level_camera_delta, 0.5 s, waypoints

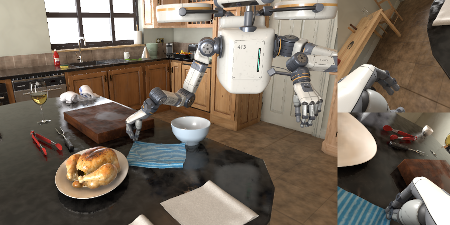R -160 478 1118, -2 100 0, -98 -2 19, 0, tips 14 42 126, 21 48 125, 8 50 126, -10 43 56, -22 42 51. L 473 340 922, 4 100 2, -3 -2 100, 30, tips 15 -24 124, 24 -70 125, 6 -70 125, -10 -40 66, -21 -39 60. Camera 511, -1 31 95, 100 2 0

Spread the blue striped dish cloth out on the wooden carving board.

R486488517500502501500t503527489i499489495m496488493r500500500l501500500 L500500500t500500500i500500500m500500500r500500500l501500499
